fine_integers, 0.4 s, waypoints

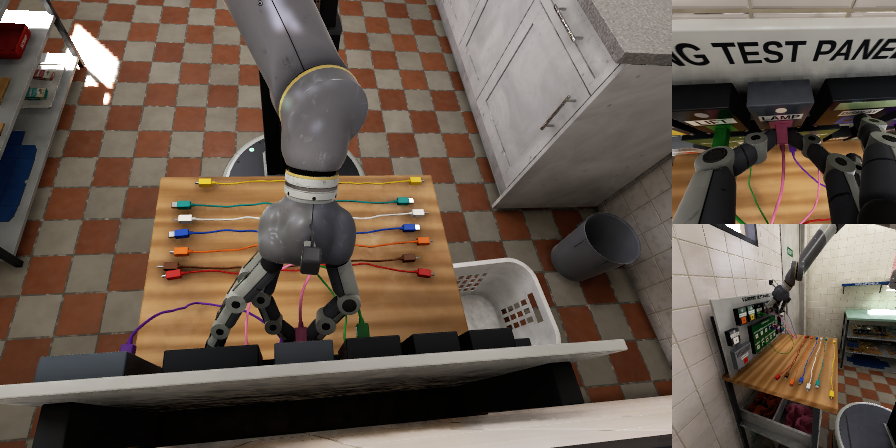R 752 -93 1068, 67 -13 -74, -19 -98 0, 10, tips 0 -20 174, 30 98 175, 0 13 178, -30 100 174. Camera 863 -119 1565, -45 17 -88, 16 98 11
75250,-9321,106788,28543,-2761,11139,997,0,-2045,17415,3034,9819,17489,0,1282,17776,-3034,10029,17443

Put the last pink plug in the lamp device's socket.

74703,-9238,107355,28479,-2796,11241,1476,0,-2445,17426,3034,10035,17386,0,1539,17753,-3034,10020,17450
